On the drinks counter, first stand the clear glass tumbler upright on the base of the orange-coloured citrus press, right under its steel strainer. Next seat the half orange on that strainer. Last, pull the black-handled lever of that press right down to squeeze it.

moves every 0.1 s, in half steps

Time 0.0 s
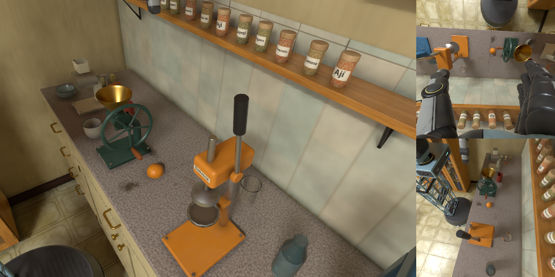C540 R458529399500600500435500576152t500408676i530590678m500590678r470590678e349442364

hold
R506512501500500498500t500503500i500497500m500497500r500497500
R518532502503502495500t500507500i500493500m500493500r500493500
R532556502506502491500t500510500i500490500m500490500r500490500
R544574505507502487500t500510500i500490500m500490500r500490500
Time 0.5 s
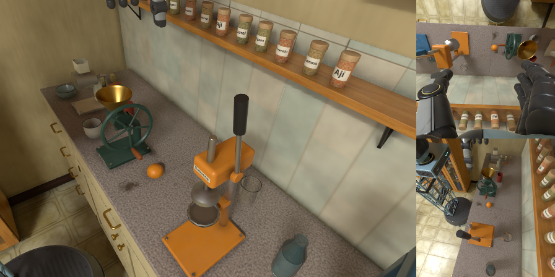C540 R462537399504600503436501577142t500416677i530581679m500581679r470581679e351442365

R550588506507502485500t500509499i500490499m500490499r500490499
R554594507508504483500t500508499i500490499m500490499r500490499
R556598507508504481500t500507500i500489500m500489500r500489500
R558600508508504481500t500506500i500489500m500489500r500489500
R558600508508504481500t500507500i500494500m500494500r500494500
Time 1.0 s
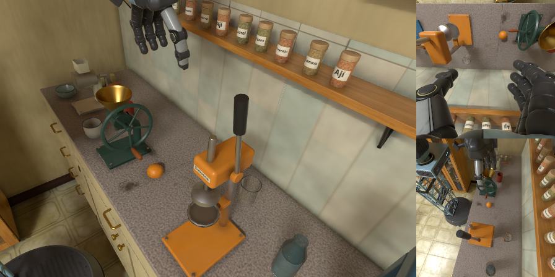C540 R475560401516598508438504579117t500426676i530566678m500566678r470566678e361445371

R558600508508506481500t500508500i500495500m500495500r500495500
R556600507508506479500t500508499i500497500m500497500r500497500
R556598507508506479500t500501500i500497500m500497500r500497500
R558598508506506481500t500512501i500491500m500491500r500491500
R558600508506506483500t500500499i500499500m500499500r500499500
